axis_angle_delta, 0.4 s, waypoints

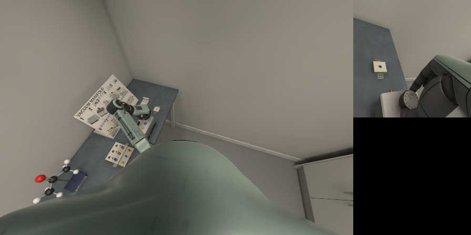R 540 278 1000, 2 -2 -100, 57 -82 3, 23, tips 19 26 149, 20 82 149, 8 54 76, -14 52 67. Base. Camera 98 6 1749, 52 5 -86, 9 -100 0

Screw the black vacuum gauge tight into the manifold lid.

position: 0.0 0.0 0.0; rotation: -0.11 0.59 0.80 1.0; gripper: 2.1; thumb: 0.0 0.0 0.0; index: 0.0 -0.1 0.0; middle: 0.0 0.0 0.0; ring: 0.0 0.0 0.0
base: 0.0 0.0 0.0
